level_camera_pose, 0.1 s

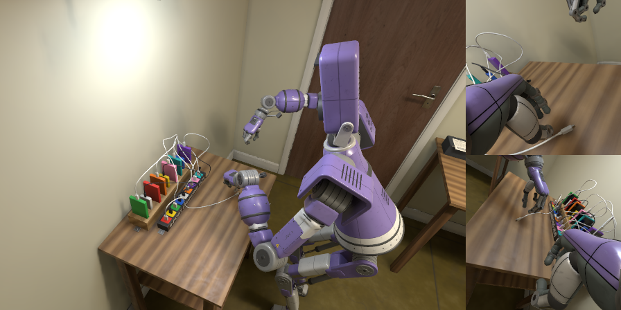R 170 929 1153, -2 100 -2, -68 -3 -73, 16, tips 17 25 107, 17 68 108, 7 44 74, -10 40 66. L 84 981 886, 4 99 12, 57 8 -82, 18, tips 15 -30 124, 24 -64 125, 7 -63 125, -10 -40 66. Base. Camera 1049, 5 66 75, 100 -8 0
R542732538498600498432497427016t500500500i500500500m500500500r500500500 L521745471504599512557508418018t500500500i500500500m500500500r500500500 B500500500

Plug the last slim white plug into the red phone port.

R542732538498600498432497427015m500500499 L522748471504599512557508418018i500501500
